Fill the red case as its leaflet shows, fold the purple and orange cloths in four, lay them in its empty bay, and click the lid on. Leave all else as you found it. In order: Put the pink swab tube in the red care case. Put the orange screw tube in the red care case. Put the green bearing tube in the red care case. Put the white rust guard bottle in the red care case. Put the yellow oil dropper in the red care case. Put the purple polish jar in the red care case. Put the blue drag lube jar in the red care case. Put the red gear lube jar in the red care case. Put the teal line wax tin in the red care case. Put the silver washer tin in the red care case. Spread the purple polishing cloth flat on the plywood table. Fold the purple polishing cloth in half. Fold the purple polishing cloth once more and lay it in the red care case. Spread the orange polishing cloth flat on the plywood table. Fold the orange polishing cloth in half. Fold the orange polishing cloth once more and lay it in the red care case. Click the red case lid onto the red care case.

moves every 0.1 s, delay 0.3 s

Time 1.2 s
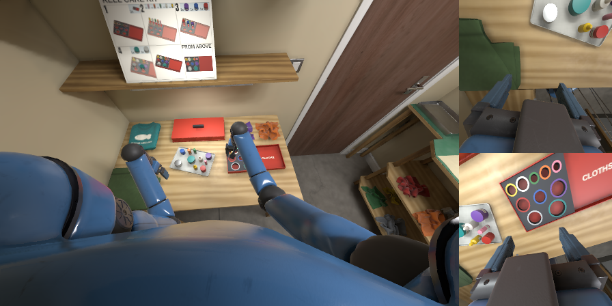C559 R504693355500600500599500486094e531639280 L401686322500600500599500486094e438652256

hold
B502498503
B508491510
B517483520
B525475529
B530470535
B532468538
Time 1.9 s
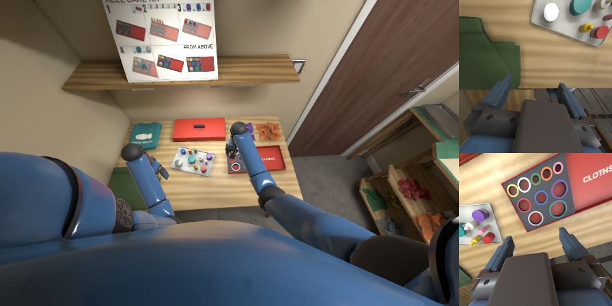C559 R505692355500600500599500486094e533639281 L401686322501600500599500486094e440653257

B532468538
B529471536
B524476530
B516483522
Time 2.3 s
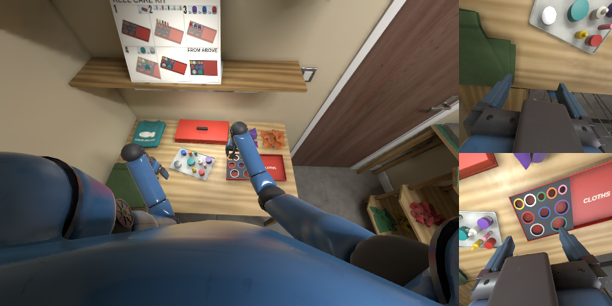C560 R503693354500600500599500486094e530639279 L400686321500600500599500486094e436652255

B508491512
hold
hold
hold
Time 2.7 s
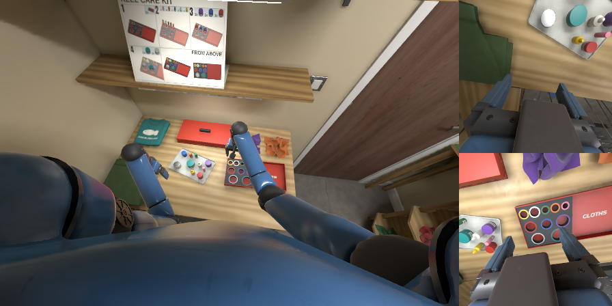C560 R503693354500600500599500486094e530639279 L400686321500600500599500486094e437652255

hold
hold
hold
hold
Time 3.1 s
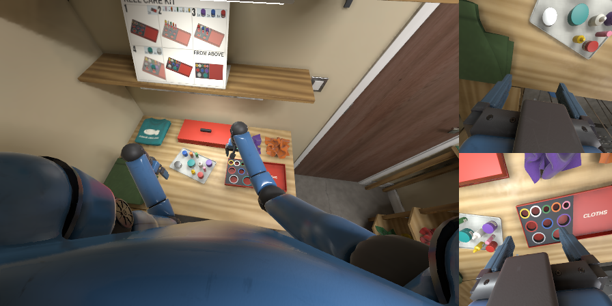C559 R504692355500600500599500486094e532639280 L401686322500600500599500486094e439653256

hold
R499499499
hold
R500502500 L500502500
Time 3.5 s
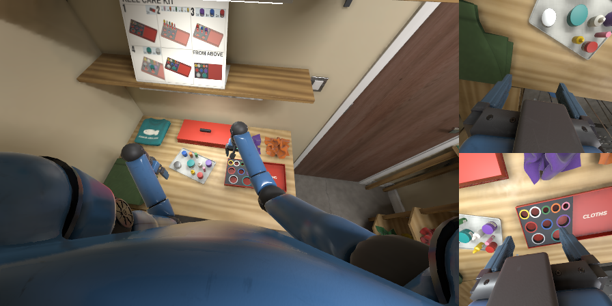C560 R504693354500600500599500486094e531639279 L400686322500600500599500486094e437652255

R501509500e500509500 L501508500e500509500
R501517500e500518500 L501516500e500518500
R500523500e500522500 L500523500e500522500
R499525500e500521500 L499526500e501521499
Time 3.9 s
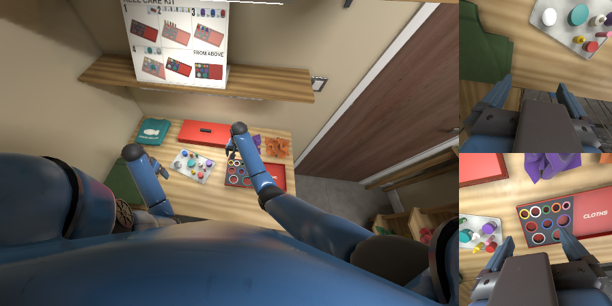C559 R504693355500600500599500486094e531639280 L401686322500600500599500486094e438652256

R499524500e500521500 L500524499e501520499
R500521500e500521500 L500520499e500520500
R500517500e500521500 L500517500e499521501
R501510500e500518500 L500511500e499518502
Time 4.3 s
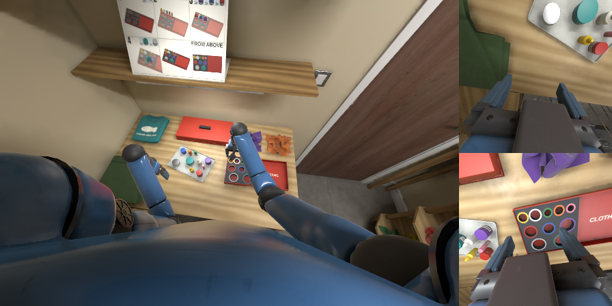C560 R504694354500600500599500486094e531639279 L401688321500600500599500486094e438653255

hold
hold
L500499500
hold
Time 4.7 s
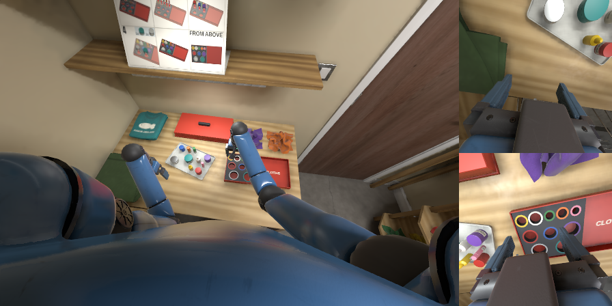C560 R504692355500600500599500486094e531639279 L401686321500600500599500486094e438652255

hold
R506500498501498500500 L504501502500501500500
R513499496502496500500 L508501504500502500492
R521499494503493500500 L513500506500503500500
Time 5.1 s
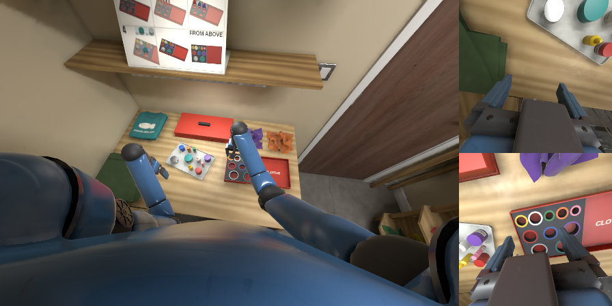C559 R504692355500600500599500486094e531639280 L401686322500600500599500486094e438652256

R528498492504491500500 L518500508500503500485
R535497490505489500500 L522500510500504500500
R539497490506487500500 L525501511500505500481
R541497489506486500500 L526501512500506500500
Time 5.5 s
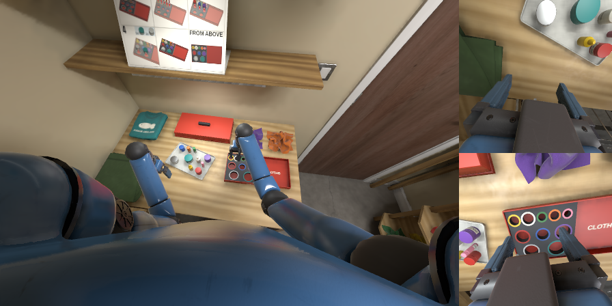C560 R512692352500600505600501496094e536643274 L406686324500600500598500482091e438652256

R542496489506486500500 L526501513500506500493
R541496488506486500500 L526501513500505499500
R541497488506486501500 L527501513501505499492
R541497488506486502500 L527500513501506500500
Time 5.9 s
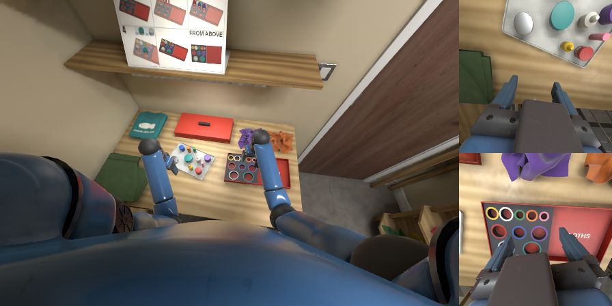C559 R530690347497599514599501516094e544648262 L417687330499600500596500474065e439652257

R541496488506486502500 L527500513500506500493
R541496488506486502500 L526501513500506500500
R541496489506486502500 L526501513500506499493
R540496489506486502500 L526501513500505499500
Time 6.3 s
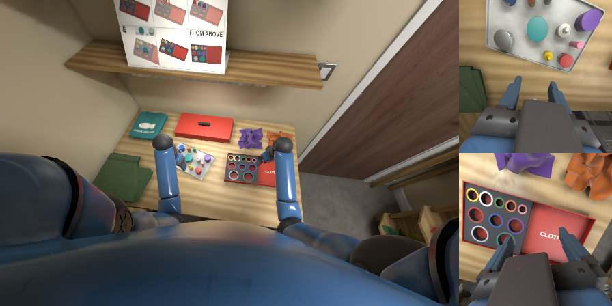C559 R548688342491597522593501537094e549651252 L429687335500600500594500466050e440652260

R540496488505486503500 L526501513500505500492
R539496487505486503500 L526501513500506500500
R538496488505487503500 L526500512500505499496
R533497490504488503500 L522500510500504499500
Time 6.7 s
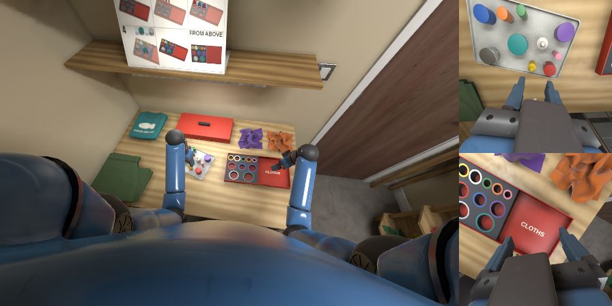C559 R566687337481594527583501556094e552652248 L441688341500600500591500458035e441652264

R528497492503490503500 L518500509501504500497
R520498493502493502500 L513501506501503500500
R513498495501496501500 L508500504500502500500
R506499497501498500500 L504500502
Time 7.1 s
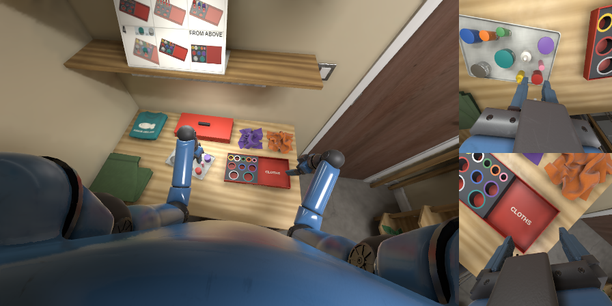C559 R581685332471591529571500570094e557651249 L450688346500600500587500452028e443651269

hold
hold
hold
L501505501
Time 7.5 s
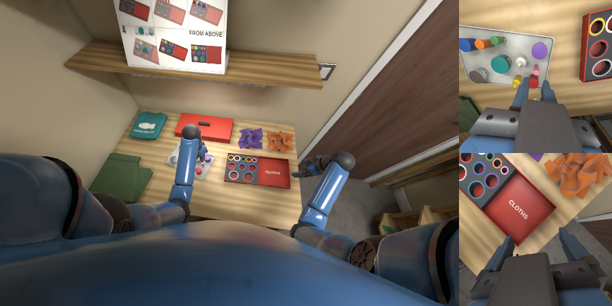C560 R584685331469590529568500573094e558651250 L453688347500600500587500450028e444650270

L502512501
L502519501
L502523502
L501524501
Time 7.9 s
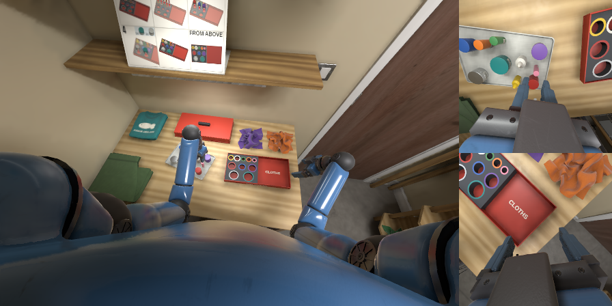C559 R584685331469591529568500573094e558651250 L453691347500600500587500450028e444650270

L501522500
L500519500
L500516500
L500512500
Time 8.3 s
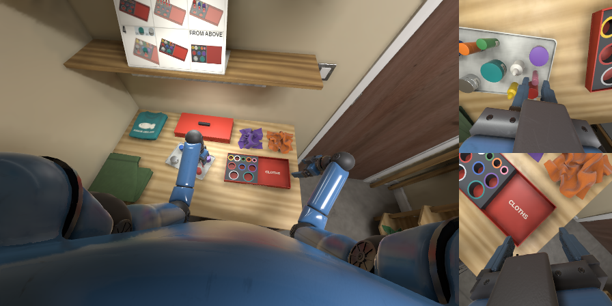C560 R584685331469591529568500573094e558651249 L454701348500600500587500450028e444651269

L500508500
L500504500
hold
hold
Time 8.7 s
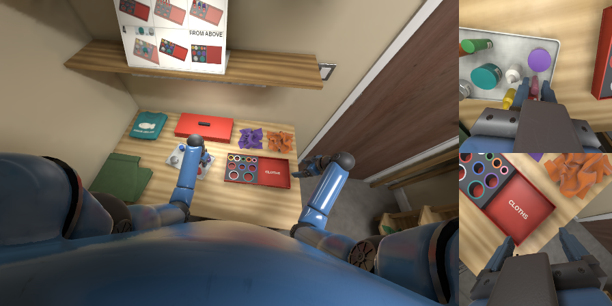C559 R584685331469591529568500573094e558651250 L454706348500600500587500450028e444651268

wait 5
L500500500500500500496
hold
hold
L500499500
hold
L500499500500500500496
L500500500
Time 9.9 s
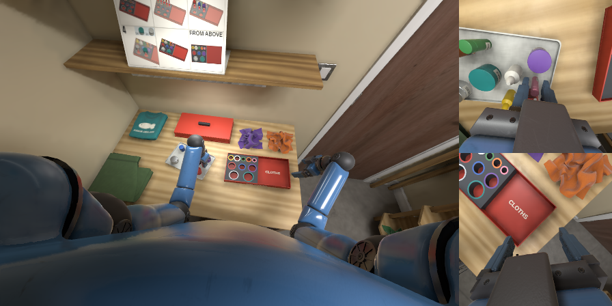C559 R584685331469591529568500573094e558651250 L454707348500600500587500450024e444651268

L500500500500500500496
hold
L500500500500500500496
hold
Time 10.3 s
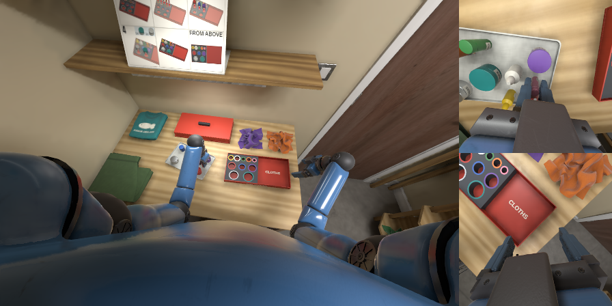C559 R584685331469591529568500573094e558651250 L454707348500600500587500450016e444651269

L500500500500500500496
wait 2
L500493500
L500485500
L500477499
L503472500500501500500
